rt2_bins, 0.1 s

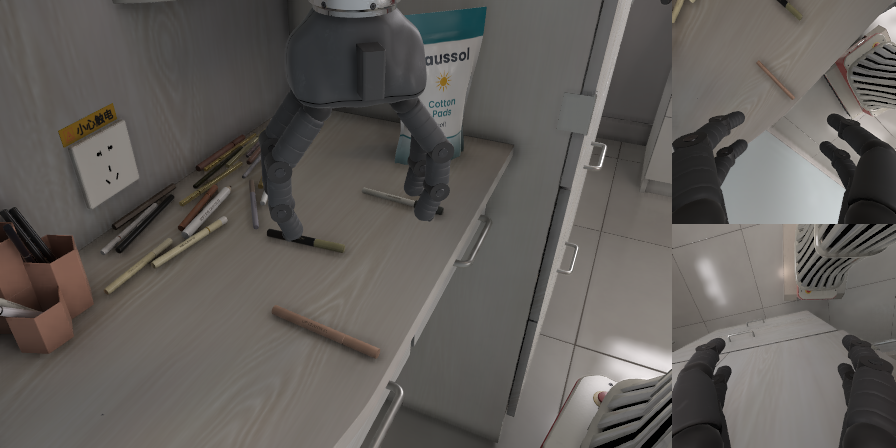R 306 -243 970, 0 0 -100, 0 100 0, 126, tips 18 -74 147, 18 74 147, -18 74 147, -18 -74 147. L 387 522 936, 0 0 -100, -63 -78 0, 92, tips 18 56 147, 18 -52 147, -18 -52 147, -18 52 147. Camera 158 830 1178, 52 -64 -57, -79 -62 -2

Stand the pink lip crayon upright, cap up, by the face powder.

0 128 128 128 128 128 128 0 128 128 128 128 128 128 128 128 128 128 128 128 129 127 120 128 128 99 98 128 126 128 128 131 125 128 131 125 128 125 125
